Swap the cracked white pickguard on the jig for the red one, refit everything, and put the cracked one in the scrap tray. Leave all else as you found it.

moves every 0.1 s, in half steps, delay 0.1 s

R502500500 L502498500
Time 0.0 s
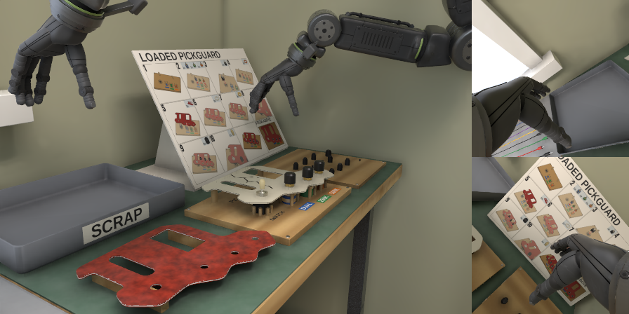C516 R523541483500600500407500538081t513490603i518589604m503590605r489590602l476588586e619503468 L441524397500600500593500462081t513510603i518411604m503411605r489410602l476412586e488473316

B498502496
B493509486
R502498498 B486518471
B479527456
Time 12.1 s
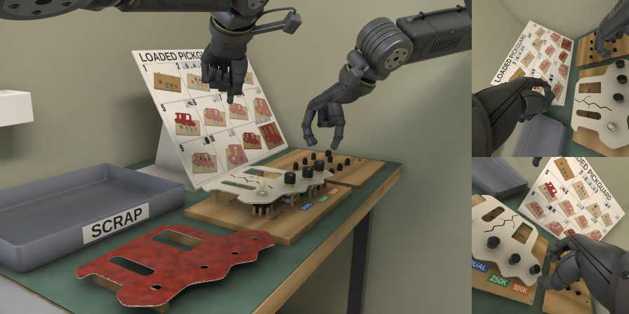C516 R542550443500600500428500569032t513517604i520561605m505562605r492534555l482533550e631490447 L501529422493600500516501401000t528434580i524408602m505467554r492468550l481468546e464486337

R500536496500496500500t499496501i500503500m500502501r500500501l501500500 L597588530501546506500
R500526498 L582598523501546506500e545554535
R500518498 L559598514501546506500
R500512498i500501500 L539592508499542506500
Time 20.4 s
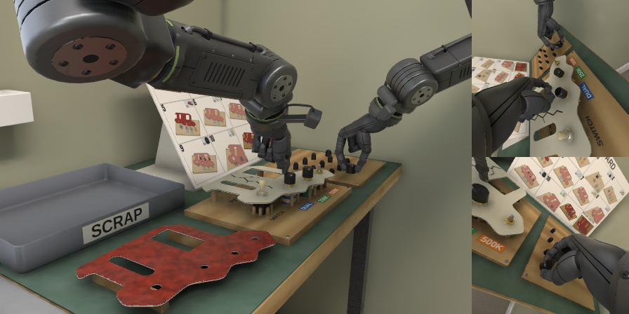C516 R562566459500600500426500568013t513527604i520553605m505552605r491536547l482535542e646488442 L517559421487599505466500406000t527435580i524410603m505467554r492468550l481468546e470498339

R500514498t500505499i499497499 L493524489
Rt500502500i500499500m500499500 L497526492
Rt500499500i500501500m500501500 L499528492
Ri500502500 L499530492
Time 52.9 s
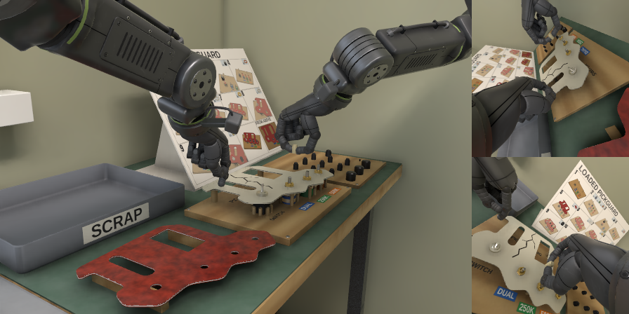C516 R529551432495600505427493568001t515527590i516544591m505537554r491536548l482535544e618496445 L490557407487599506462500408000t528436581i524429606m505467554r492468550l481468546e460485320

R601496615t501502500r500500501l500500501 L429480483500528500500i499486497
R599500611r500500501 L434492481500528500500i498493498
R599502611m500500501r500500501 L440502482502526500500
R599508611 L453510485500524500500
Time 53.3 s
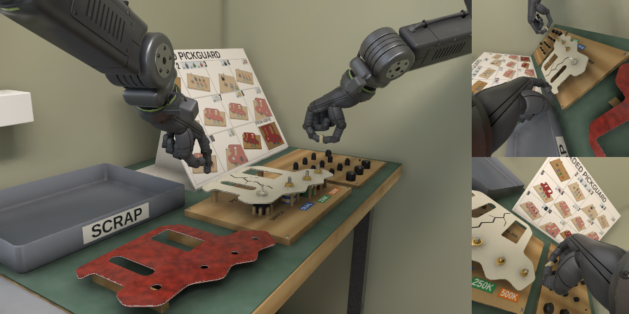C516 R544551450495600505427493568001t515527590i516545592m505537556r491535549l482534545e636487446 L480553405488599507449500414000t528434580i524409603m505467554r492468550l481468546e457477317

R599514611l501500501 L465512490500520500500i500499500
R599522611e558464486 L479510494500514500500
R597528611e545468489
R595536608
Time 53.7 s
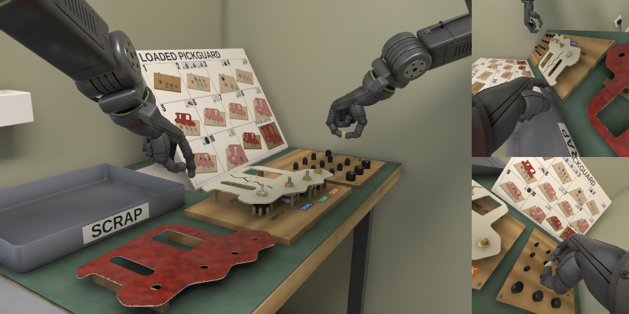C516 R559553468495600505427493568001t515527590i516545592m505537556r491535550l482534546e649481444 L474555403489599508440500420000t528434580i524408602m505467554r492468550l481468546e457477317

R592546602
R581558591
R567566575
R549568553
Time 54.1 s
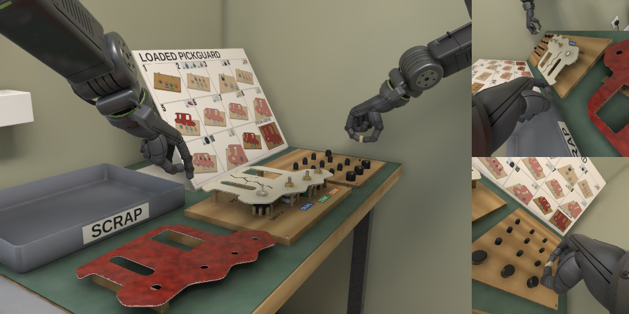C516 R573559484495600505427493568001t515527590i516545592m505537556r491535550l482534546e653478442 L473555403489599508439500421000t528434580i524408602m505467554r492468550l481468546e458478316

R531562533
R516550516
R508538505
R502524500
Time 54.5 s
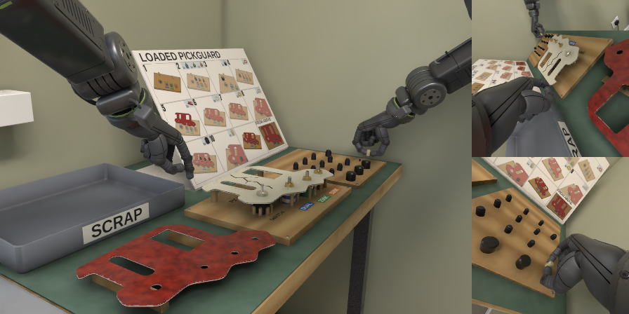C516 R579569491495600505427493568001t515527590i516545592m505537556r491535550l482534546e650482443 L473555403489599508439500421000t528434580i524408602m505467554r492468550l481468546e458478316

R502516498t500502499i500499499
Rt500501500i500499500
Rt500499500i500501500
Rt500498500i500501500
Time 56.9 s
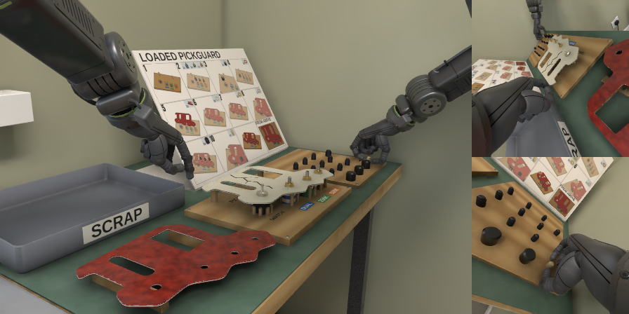C516 R580573491495600505427493568010t515523590i514555591m505536562r492534555l482533550e649484443 L473555403489599508439500421000t528434580i524408602m505467554r492468550l481468546e458478316

R492462501475490471500t499496500i498511501
R488446497471478465500e439416542 L500500498
R473434473472466463500i500497499e440424536 L500498496
R453430447474456463500i501495499
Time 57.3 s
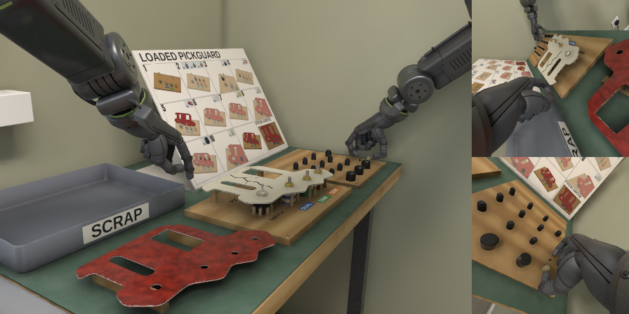C516 R579570492504600497425506566021t514518590i513566592m505536562r492534555l482533550e643476448 L473555403489599508439500421000t528434580i524408602m505467554r492468550l481468546e458478316

R430436416481448472500
R416444397488442483500
R408456384495440491500i500499500e452478513
R402466379498438496500e446486513
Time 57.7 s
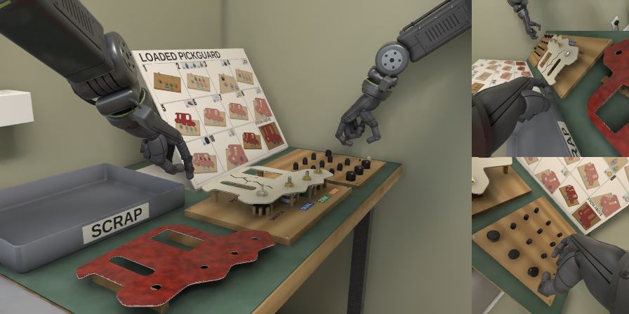C516 R571560482525596488414528543019t514518590i514562591m505536562r492534555l482533550e635468451 L473555403489599508439500421000t528434580i524408602m505467554r492468550l481468546e457477316

R400474377500438498500e432486513
R400480375498438500500
R400484375498438500500
R400488375498438500500
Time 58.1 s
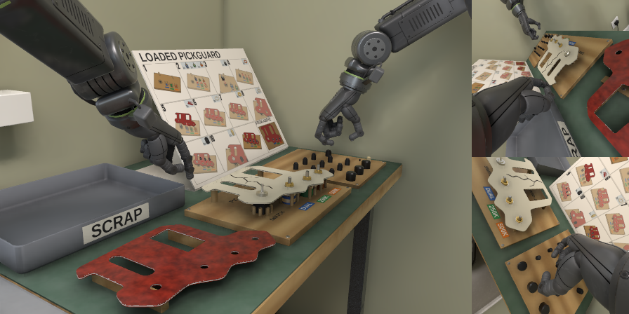C516 R556555464529596497405530513018t514518590i514561591m505536562r492534555l482533550e627465453 L473555403489599508439500421000t528434580i524408602m505467554r492468550l481468546e458477316

R400492375500440500500e403508500
R402496375500440502500e396510495
R404498377497440512500e407518490
R406500378492440523500e421528488
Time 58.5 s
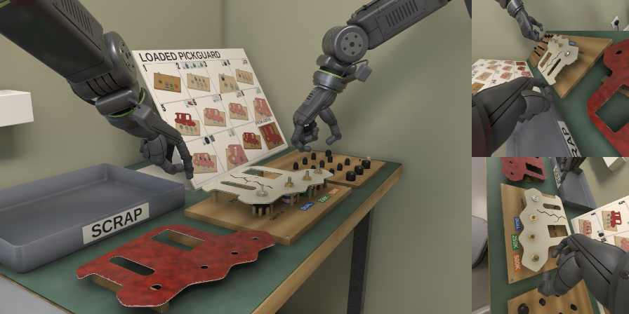C516 R540554446529595506406530482018t514518590i514561591m505536562r492534555l482533550e613466453 L473555403489599508439500421000t528434580i524408602m505467554r492468550l481468546e458477316

R406502380485440531500e437540485
R410508382480440534500e440556480
R415512391478442534500
R422518401477446532500
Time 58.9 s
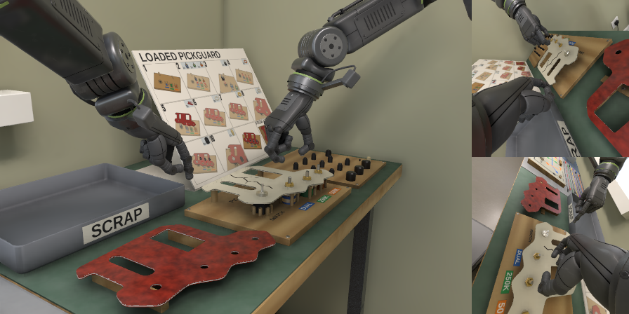C516 R525554427515599508414517451018t514518590i514561591m505536562r492534555l482533550e601471451 L473555402489599508438500421000t528434580i524408602m505467554r492468550l481468546e457477316

R439528425479452528500
R457536447480460522500
R479540472486474517500
R492536485
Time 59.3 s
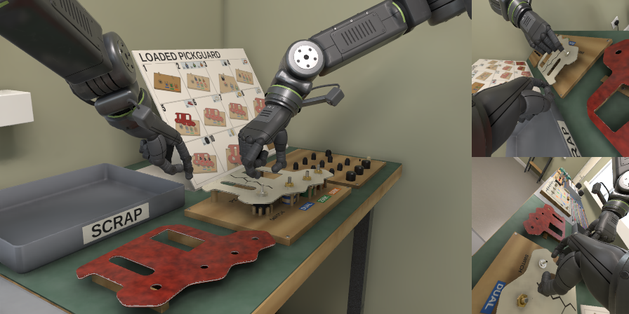C516 R514558414500600499430499429018t514518590i514561591m505536562r492534555l482533550e594483447 L473555402489599508439500421000t528434580i524408602m505467554r492468550l481468546e458477316

R501528494497494506500
R502520498
hold
hold
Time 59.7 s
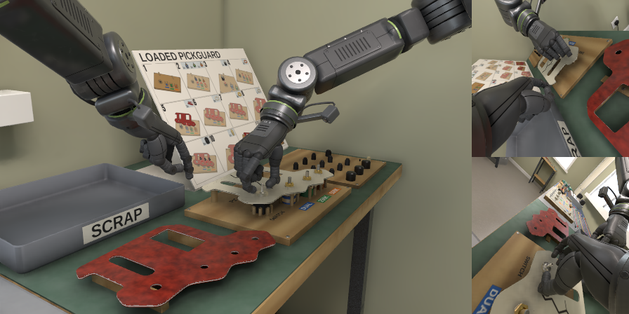C516 R512563412496600495435493424018t514518590i514561591m505536562r492534555l482533550e594490444 L473555402489599508439500421000t528434580i524408602m505467554r492468550l481468546e458477316

hold
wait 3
R504498498
R506498499
hold
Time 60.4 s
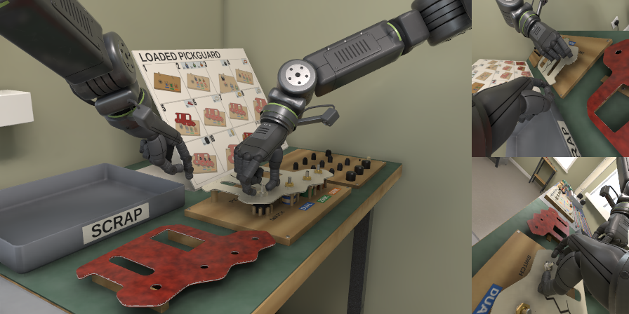C516 R512564412495600495435493424018t514518590i514561591m505536562r492534555l482533550e594490444 L473555402489599508439500421000t528434580i524408602m505467554r492468550l481468546e458477316

hold
hold
R502500500500502500500t500501500i500499500
R502500502500504500500
R502502502500506500500t500504499i500496499m500500499l501500499
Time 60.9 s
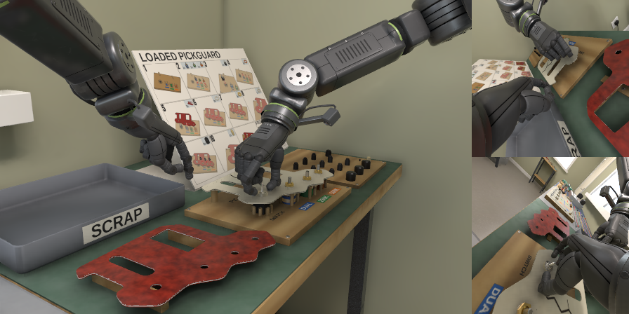C516 R512564412495600495435493425017t514518590i514561591m505536562r492534555l482533550e594490444 L473555402489599508439500421000t528434580i524408602m505467554r492468550l481468546e458477316

R502502502500506500500t501504500i501496500m500500501l501500500
Ri501496501m500500501
R502498498500496500500i500496501
R502498496500468500500t500502500i500496500
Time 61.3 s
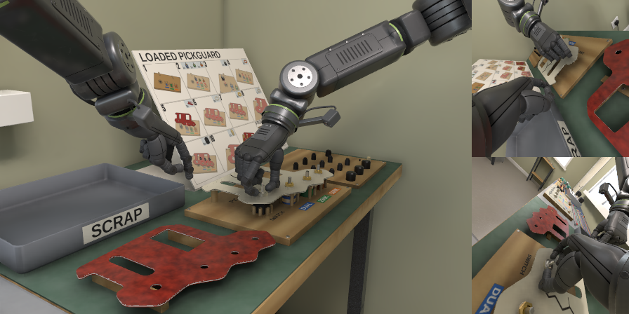C516 R512564412496600495433494426011t514522590i515556592m505536563r492534555l482533550e594490444 L473555402489599508439500421000t528434580i524408602m505467554r492468550l481468546e458477316

R503496494500436500500t500502500e456514477
R502498496500410500500t500503500i500498500
R500496496498398500500t500499500i500499500
R500498498498394500500t500502499i501496499m500500498r500500499l500500499
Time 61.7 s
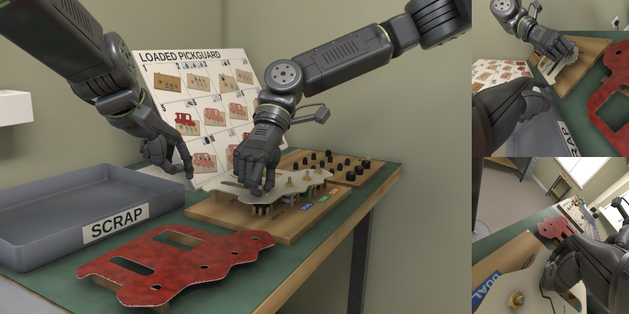C516 R513564412498600495459494409007t515525590i515553592m505536563r492534555l482533550e590492441 L473555402489599508439500421000t528434580i524408602m505467554r492468550l481468546e458477316

R502498496498398500500t500502499i501496498e394494439
R504498496498424500500t500501499i500498499
R504496496500462500500t500499500i500503500m500500501r500500501e452482477
R504496500502524500500t500497501i499506501l500500501
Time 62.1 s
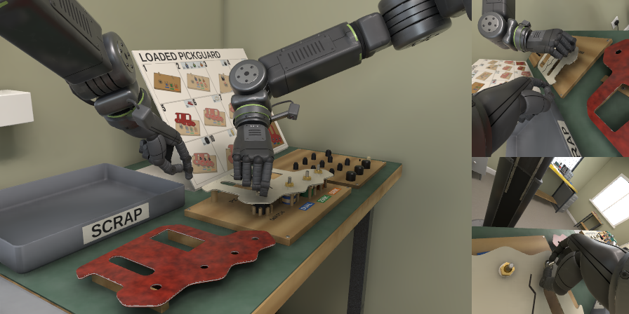C516 R512564412501600493507493401007t515524590i515551591m505536561r492534554l482533549e576492433 L473555402489599508439500421000t528434580i524408602m505467554r492468550l481468546e457477316

R504496502502580500500
R504496498502620500500e604486567
R505492494500636500500
R505492492498620502500
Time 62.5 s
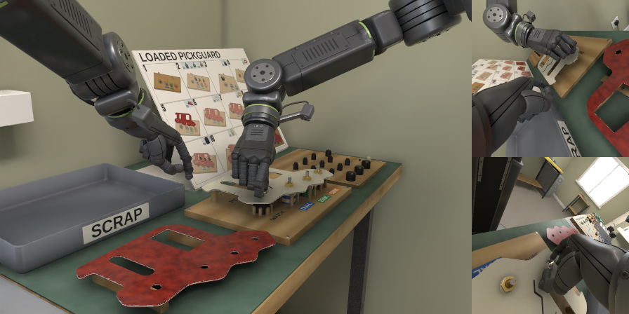C516 R512565412499600495470495405012t515522591i514557592m505536562r492534555l482533550e582491438 L473555402489599508438500421000t528434580i524408602m505467554r492468550l481468546e457477316

R505494494496598504500e548458537
R502496498498576504500
R502500502498564504500
R504500504500558502500t500503500i500498500e473422511
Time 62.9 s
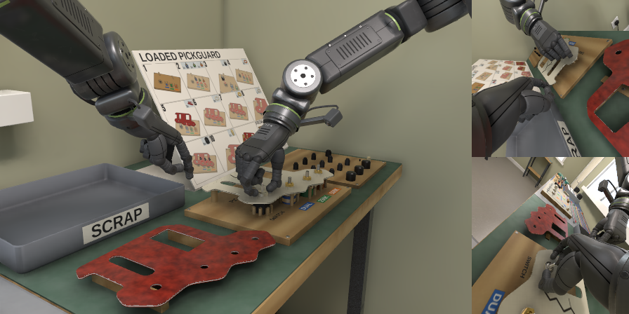C516 R512564412496600497426495433012t515522591i514557592m505536562r492534555l482533550e591484445 L473555402489599508439500421000t528434580i524408602m505467554r492468550l481468546e458477316

R504498502498542502500t500502499
R504496498498522502500t500505498i501496498m500500499r500500499l500500499
R504496496498494500500t500507497i501493497m500500497r500500497l501500498
R503496492500470500500t501509497i502492497
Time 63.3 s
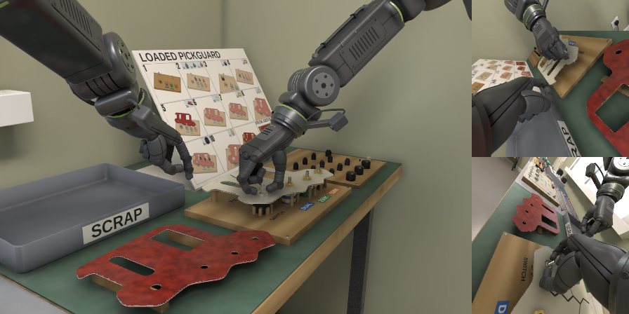C516 R512564412494600497414494450007t515525590i515554591m505536562r492534555l482533550e588475447 L473555402489599508439500421000t528434580i524408602m505467554r492468550l481468546e457477316

R503494492498454500500t500497501i500501502m500500502r500500501l500500501
R503494490498444500500t500500499i499501501m500500502l500500501
R501494490498438500500t501504498i500499499m500500499r500500499l500501499
R502498496498416500500t501509497i501492497l501500498
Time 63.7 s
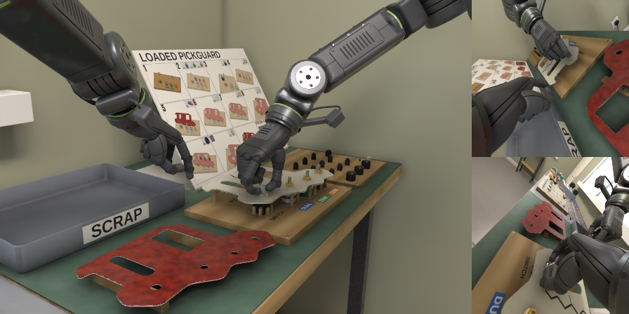C516 R513564412496600497427495432006t514525590i515551591m505536562r492534555l482533550e592483446 L473555403489599508439500421000t528434580i524408602m505467554r492468550l481468546e457477316

R502500502498392500500m500500497l501500498
R500502500496368500500t499501501i499504503m500500502r500500502l500500502e398532433
R498500496496362500500t499498501i499509503m500500502r500500502l500500502
R497498494496392500500t498492501i498514503
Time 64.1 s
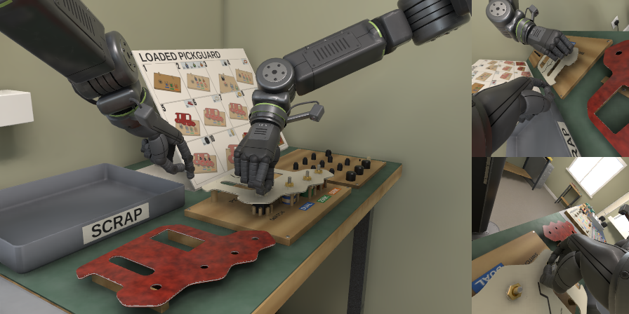C516 R513564412499600495474495403001t516528590i516547589m506536560r492534554l482533549e586490440 L474555403489599508439500421000t528434580i524408602m505467554r492468550l481468546e458477316

R499498494496440500500t498493501i498514503m500500502r500500501l500500501
R502498498498510500500e504496504
R506496501500572500500t500499500i499500500
R508494501502616500500i500496500e599484569
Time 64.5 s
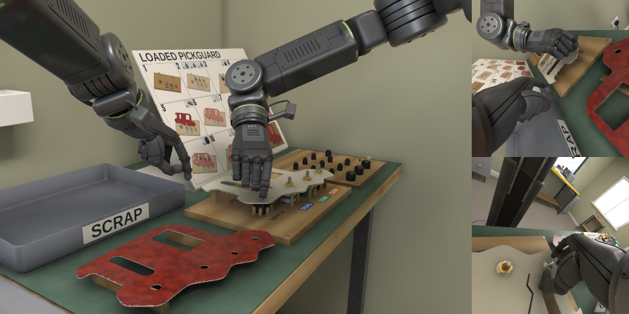C516 R512564411501600493503493400016t514521591i514561592m506536562r492534555l482533550e574491433 L473555402489599508439500421000t528434580i524408602m505467554r492468550l481468546e457477316

R506494497502636500500t501501499e603470569
R503492494500622502500t500501500
R503494492498600504500
R502496496496578504500
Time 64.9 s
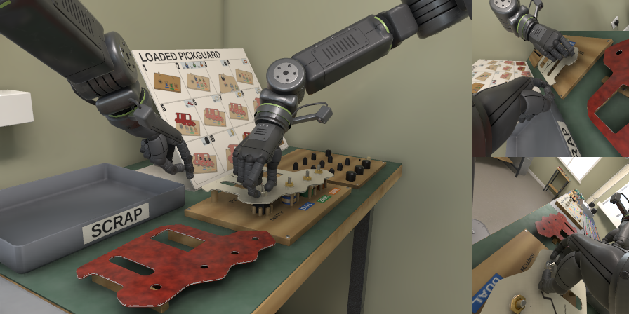C516 R513564412498600497442496419013t514521591i514557592m506536562r492534555l482533550e588487443 L473555403489599508439500421000t528434580i524408602m505467554r492468550l481468546e457477316

R502498500498566504500e496438518
R502500502498560504500i500498500
R504498502498542502500t501504500i501495500
hold
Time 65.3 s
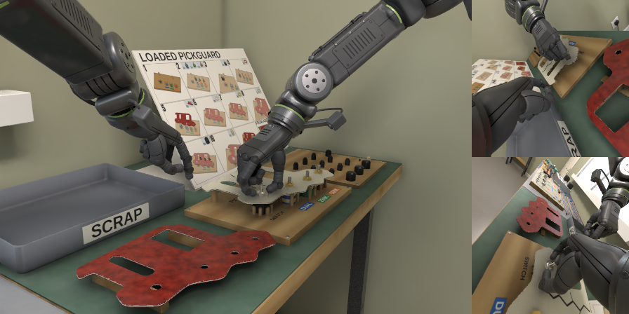C516 R512565412495600498417494445012t514522591i514556592m506536562r492534555l482533550e589478446 L473555403489599508439500421000t528434580i524408602m505467554r492468550l481468546e457477316

R504496496498494500500t500504500
R503496494500468500500t500501499i500498499
R505496492500448500500t500503498i500496498m500500498r500500498l500500498
R505494492498436500500
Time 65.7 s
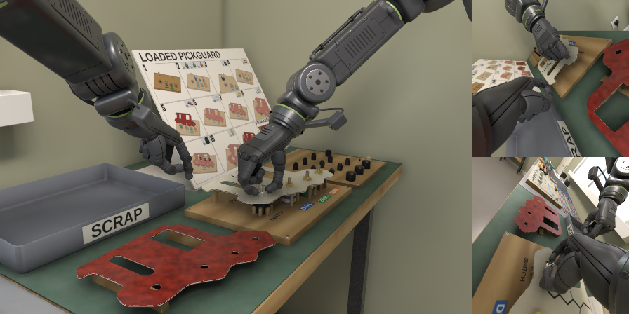C516 R512564412495600497418494443007t514524591i515552592m506536562r492534555l482533550e588476446 L473555402489599508439500421000t528434580i524408602m505467554r492468550l481468546e457477316

R503496494498420500500t501504499i501496499m500500497r500500498
R502498500498396500500t500502500i500502500m500500501r500500502l500500501
R502500502498374502500r500500502e415540443
R502500500496358502500t499502500
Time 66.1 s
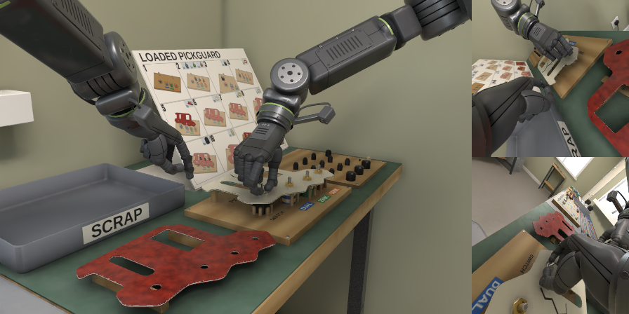C516 R513564412498600496450495413005t515525591i515550590m506536561r492534554l482533549e590488443 L473555403489599508439500421000t528434580i524408602m505467554r492468550l481468546e457477316

R500500496496376500500t499496501i499507502
R501500494496418500500t499495501i499507502
R502498496498482500500t499495501i499507502
R504496500500550500500t499498500i499501500e543496531
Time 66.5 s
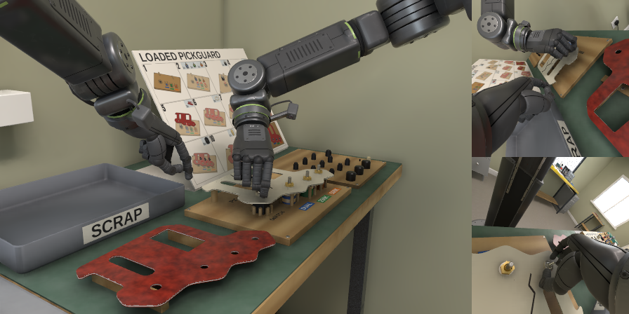C516 R512564412501600493508493401012t514523591i514558592m506536562r492534555l482533550e575491433 L473555402489599508439500421000t528434580i524408602m505467554r492468550l481468546e457477316

R506496501502600500500t500499499i500499499
R506494497502630500500i500498499
R505492492500630502500e594470560
R503492494498610502500e564460545
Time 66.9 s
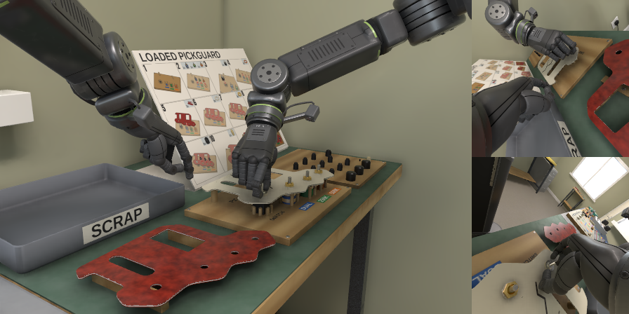C516 R513565412498600496462495408013t514521590i514557591m506536562r492534555l482533550e584490439 L473555403489599508438500421000t528434580i524408602m505467554r492468550l481468546e458477316

R502494496498588504500t500501500e533454532
R502498500498572504500
R502500502500564504500t500500501
R504498502498550504500t500504500i500495500
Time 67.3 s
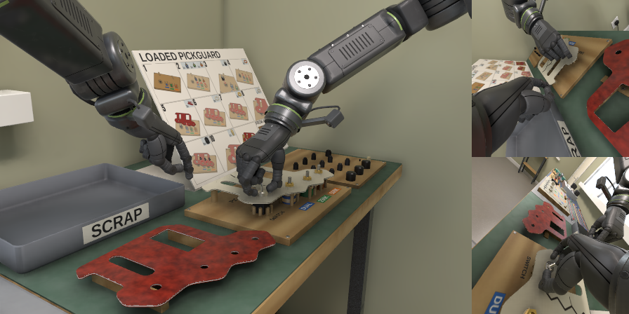C516 R512564412496600497423495437012t514522590i514557591m506536562r492534555l482533550e592484446 L473555402489599508439500421000t528434580i524408602m505467554r492468550l481468546e458477316

Rt500502500i500499500
R504496496496502500500t500503499i500497499e500504500
R503496494498476498500t500501500i500498500e524548497
R503496492498454498500t500499500i500499500
